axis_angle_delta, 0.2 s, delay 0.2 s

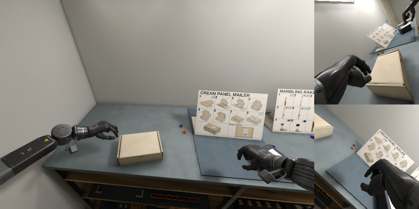R 362 -367 149, 19 3 -98, 97 13 20, 11, tips 15 28 124, 15 63 125, 6 43 74, -10 40 66, -21 39 59. L 504 227 146, 23 -46 -86, -52 68 -51, 5, tips 15 -37 125, 24 -56 126, 6 -57 125, -10 -40 66, -22 -39 59. Base. Head 0 35. Camera 79 0 649, 82 0 -57, 0 -100 0

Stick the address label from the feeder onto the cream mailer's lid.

right position: -3.2 -8.1 -0.1; rotation: 0.11 -0.78 0.61 3.6; gripper: 0.0; thumb: 0.0 0.6 -0.1; index: 0.1 -0.4 -0.1; middle: 0.0 0.0 -0.1; ring: 0.0 0.0 -0.1; little: 0.0 0.0 0.0
left position: 0.0 0.0 0.0; rotation: 0.81 -0.48 0.35 0.1; gripper: 0.5; index: 0.0 0.0 0.0; middle: 0.0 0.0 0.0; ring: 0.0 0.0 0.0; little: 0.0 0.0 0.0
base: 0.0 0.0 0.0
